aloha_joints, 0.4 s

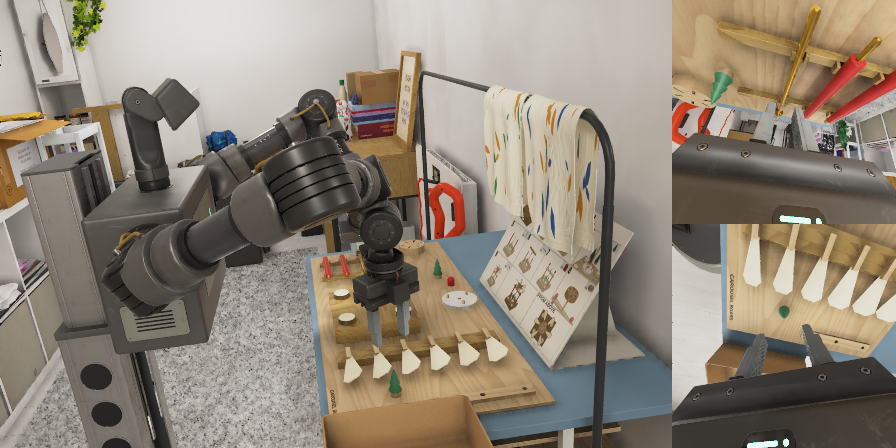R joints 123 33 -117 119 -70 20 -125, 468 -237 881, 0 0 -100, 89 46 0, 50. L joints 117 18 -142 112 -78 6 82, 482 371 806, -1 58 -82, -100 -1 0, 24. Torso joints 574. Base. Camera 349 -1137 1407, 5 95 -32, 99 -8 -11
[2.040, 0.311, -2.470, 1.960, -1.356, 0.109, 1.430, 0.22, 2.138, 0.579, -2.038, 2.071, -1.223, 0.345, -2.179, 0.45, 0.574, 0.000, 0.000, 0.000]

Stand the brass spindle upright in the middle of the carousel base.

[2.025, 0.310, -2.478, 1.954, -1.355, 0.089, 1.433, 0.22, 2.138, 0.578, -2.038, 2.070, -1.224, 0.345, -2.179, 0.45, 0.574, 0.000, 0.000, 0.000]
